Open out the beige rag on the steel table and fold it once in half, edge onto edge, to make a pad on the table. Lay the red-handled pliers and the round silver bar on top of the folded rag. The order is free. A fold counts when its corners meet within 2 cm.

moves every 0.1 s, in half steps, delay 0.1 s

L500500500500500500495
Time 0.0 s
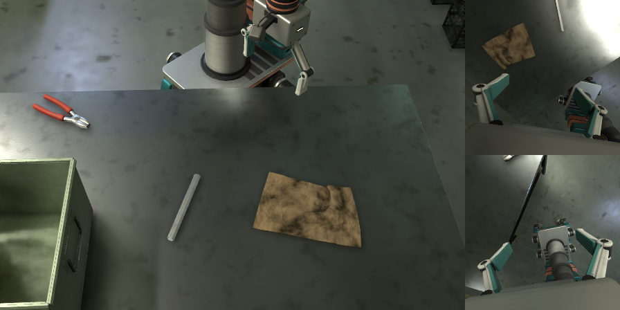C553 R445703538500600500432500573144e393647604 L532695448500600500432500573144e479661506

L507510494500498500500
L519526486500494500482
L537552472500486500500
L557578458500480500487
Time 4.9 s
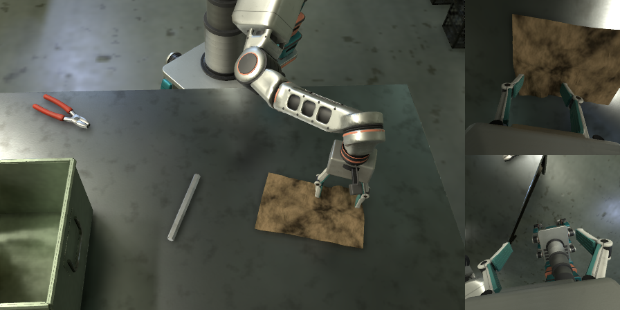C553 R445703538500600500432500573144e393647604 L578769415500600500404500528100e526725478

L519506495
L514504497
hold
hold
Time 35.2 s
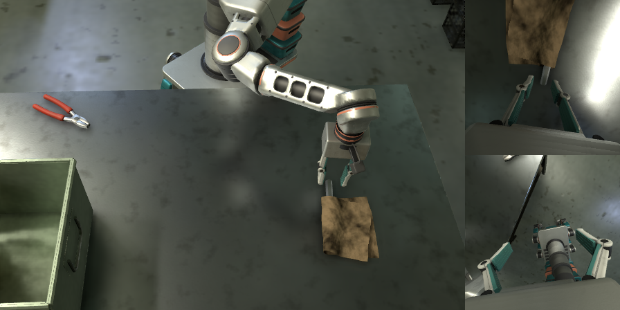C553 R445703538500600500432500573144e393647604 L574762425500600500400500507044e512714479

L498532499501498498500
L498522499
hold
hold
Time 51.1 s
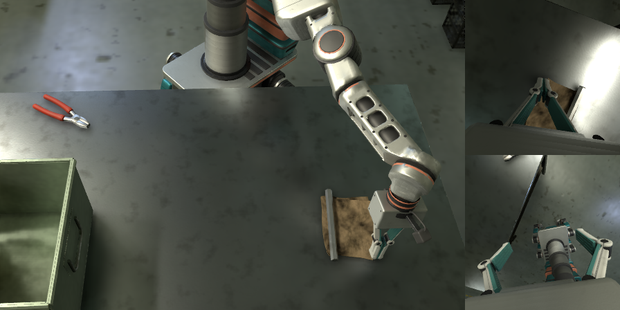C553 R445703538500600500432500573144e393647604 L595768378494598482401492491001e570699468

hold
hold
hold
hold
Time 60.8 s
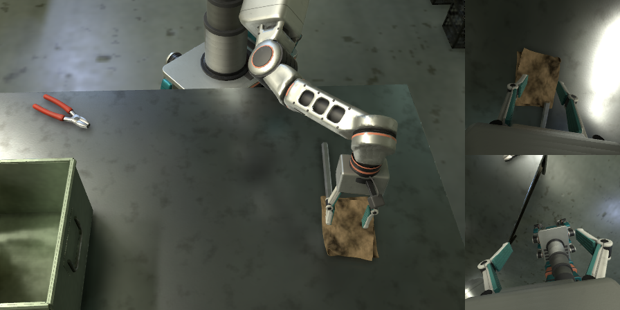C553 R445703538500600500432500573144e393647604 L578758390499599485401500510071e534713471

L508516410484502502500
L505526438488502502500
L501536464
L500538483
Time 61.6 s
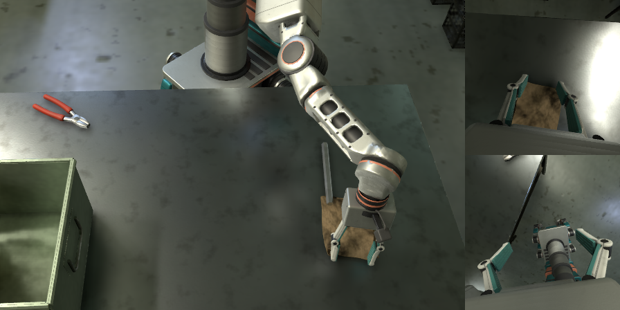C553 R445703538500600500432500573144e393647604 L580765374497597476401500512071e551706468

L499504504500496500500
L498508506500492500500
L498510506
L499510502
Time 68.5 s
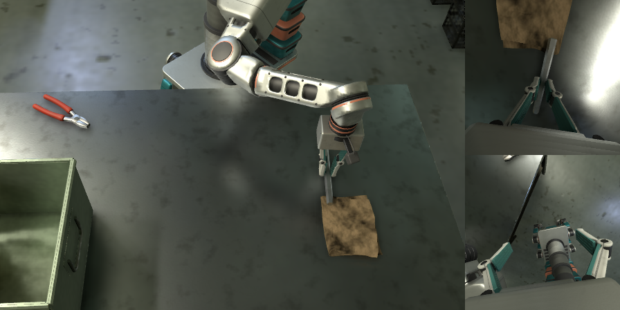C553 R445703538500600500432500573144e393647604 L573767434500600500400500504016e509722485

L498464488
L495460453
L492472413
L488488379
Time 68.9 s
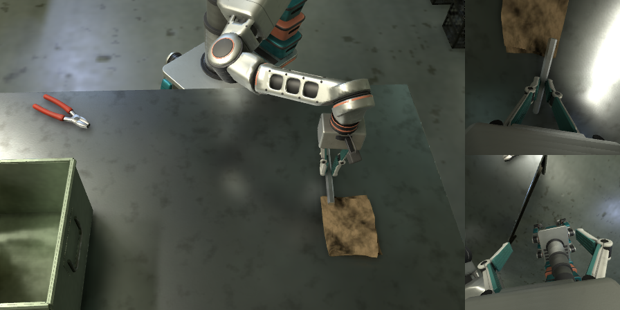C553 R445703538500600500432500573144e393647604 L572762430500600501400500504016e509719482

L487498366500502500500e585490459
L488502373e591486461
L489502388497500501500
L493508420
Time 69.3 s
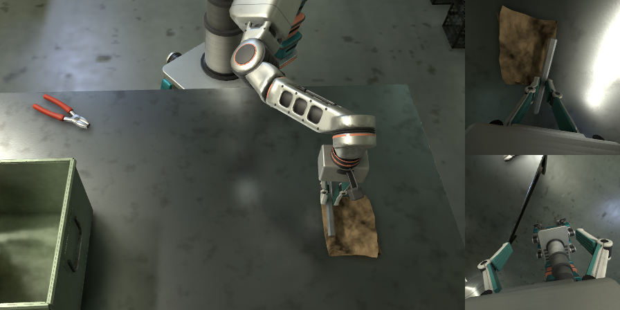C553 R445703538500600500432500573144e393647604 L570761407500600503400500505016e524716475

L495514448497498501500
L499520476
L502520490498498499500
L505518498498496499500
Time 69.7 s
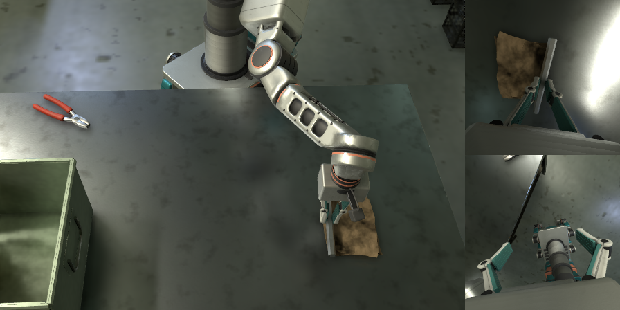C553 R445703538500600500432500573144e393647604 L569764398500600503400500504016e534713471

L507516498
L510510497500494500500
L512504498499492502500
hold
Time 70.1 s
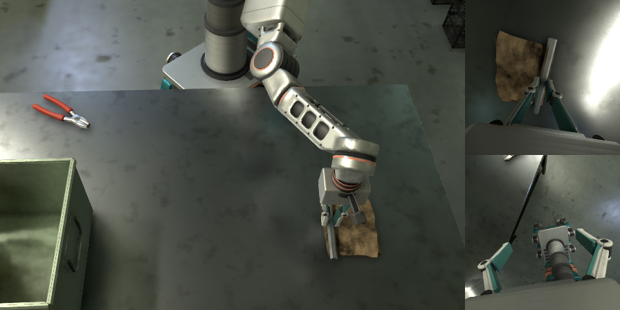C553 R445703538500600500432500573144e393647604 L571766398500600503400500501016e535715472

L504500500
hold
hold
hold
L500498500500500500511
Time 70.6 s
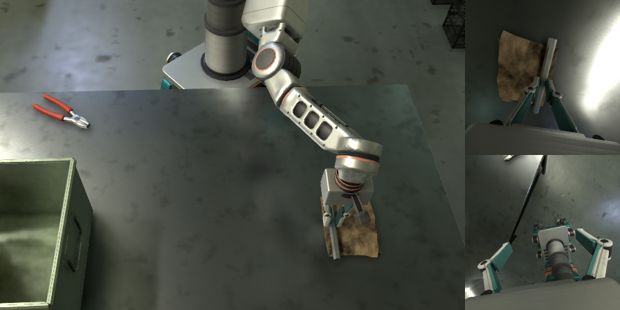C553 R445703538500600500432500573144e393647604 L572767397500600502400500499016e536715471

hold
hold
L500500500
hold
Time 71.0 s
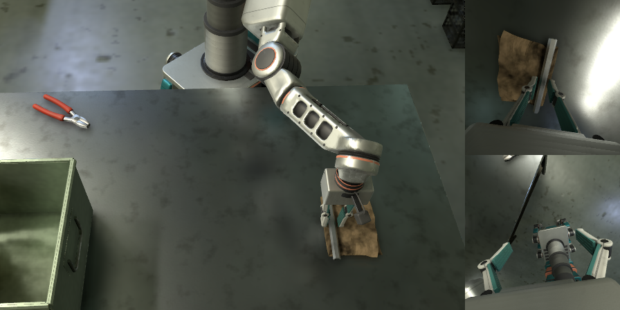C553 R445703538500600500432500573144e393647604 L572766397500600502400500499027e536715471

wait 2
L500482500
L503462497498498499497
L522448483494488498500
L544450464489476496493
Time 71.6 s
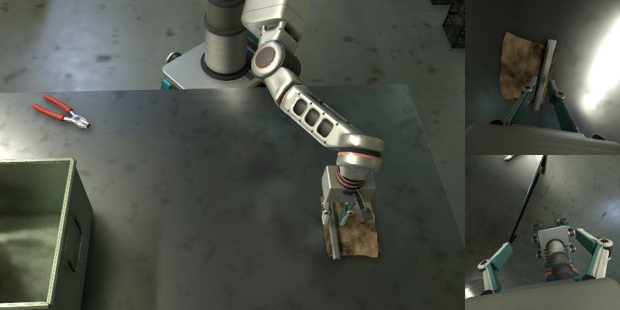C553 R445703538500600500432500573144e393647604 L572762397500600501400500498024e536713471

L576468440481462494500
L597488424472450493496
L603500418469446492500
L596504422469448492500
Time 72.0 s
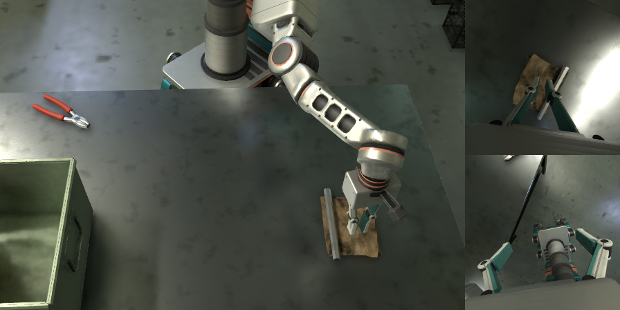C553 R445703538500600500432500573144e393647604 L586757386505599490404502474016e546707468

L571512440476462495500
L546522460484476496500
L523532481
L508536490
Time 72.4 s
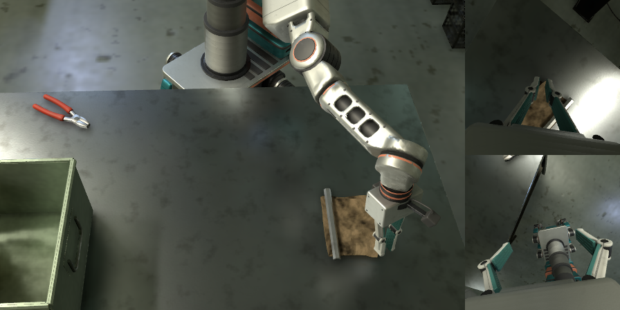C553 R445703538500600500432500573144e393647604 L598760377511597480412501453016e557703467

L503528497
hold
hold
hold
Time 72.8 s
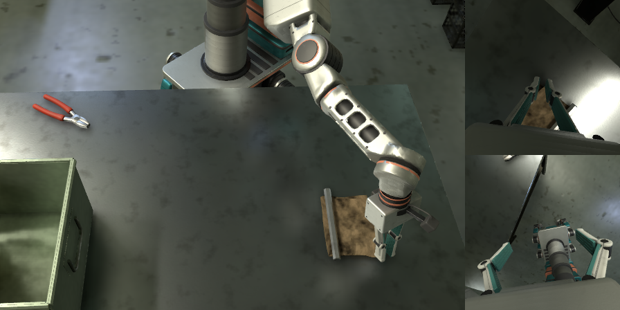C553 R445703538500600500432500573144e393647604 L598764376512597479412501452016e559704468

L494502504497500503503
L491506507496500505500
L491510507496500505500
L495512502
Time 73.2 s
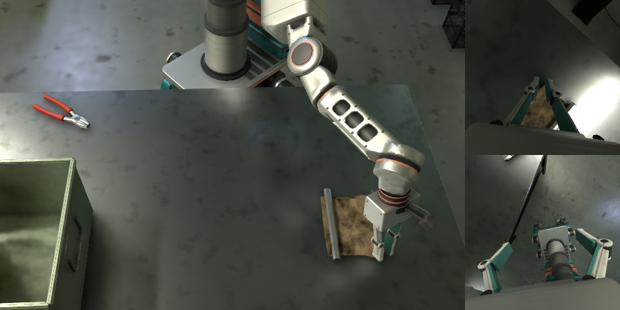C553 R445703538500600500432500573144e393647604 L597765377510597478412498452019e556707468

L499512502
L500512500
L500512500
L498512499
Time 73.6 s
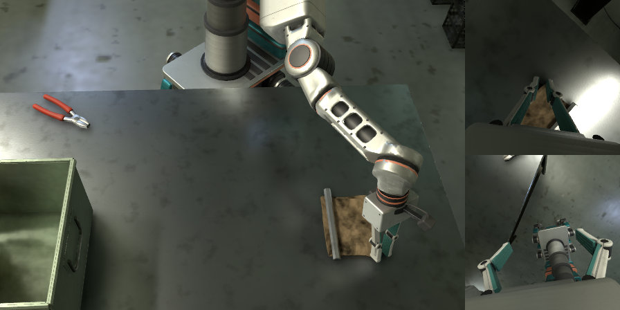C553 R445703538500600500432500573144e393647604 L597767377509597477412497452019e555709469

hold
hold
hold
L500506500503500499500
L500508500503500499495
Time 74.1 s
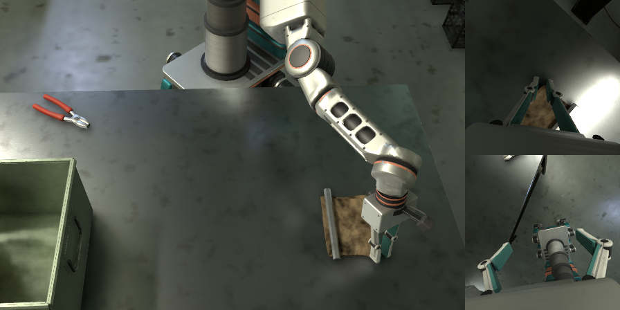C553 R445703538500600500432500573144e393647604 L597768377510597477412497452019e555709469

L499508497
L500508496
L500508496499500502497
L502508494499500504495
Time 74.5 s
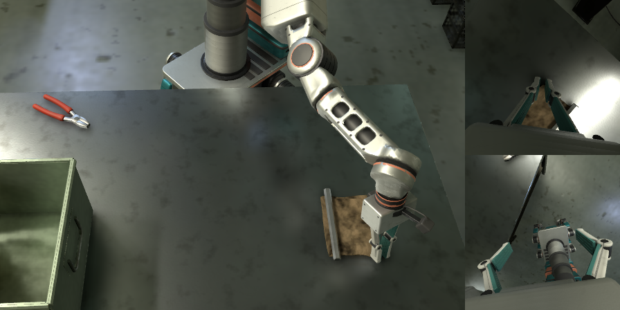C553 R445703538500600500432500573144e393647604 L597768377510597478412498452011e557708469

hold
L502508494499500504497
L500508494499500504500
L500506496499502504508
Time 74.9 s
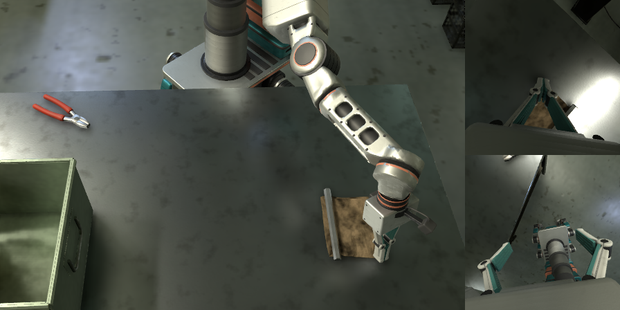C553 R445703538500600500432500573144e393647604 L597768376508597477412496452000e558707468

hold
L499506497499500502500
hold
L501508498
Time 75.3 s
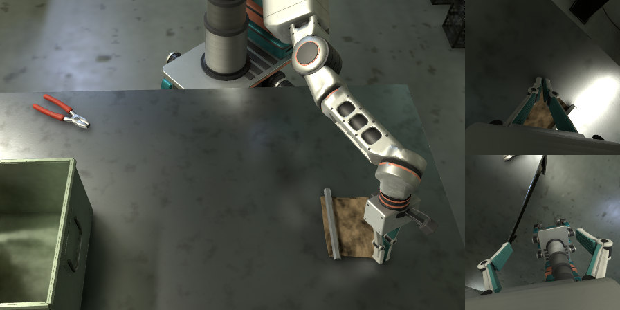C553 R445703538500600500432500573144e393647604 L597768376507597477412495452006e559706468

hold
hold
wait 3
L500510496497502503500
L498510495496502505500
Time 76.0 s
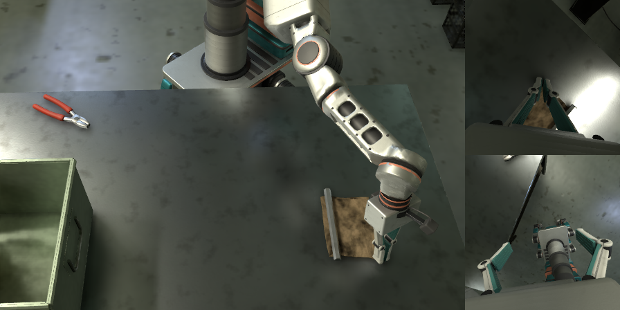C553 R445703538500600500432500573144e393647604 L597768376507597477412495452006e560706468

L498510493495502507500
L498510493495500507500
L498508495
L497502497
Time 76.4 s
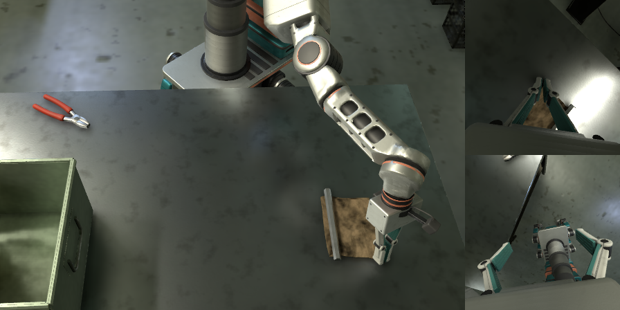C553 R445703538500600500432500573144e393647604 L597768375504597474412491453006e560706468

L497494497501500498500
L498484495505502493506
L498476499506506491500
L497472507507512494526
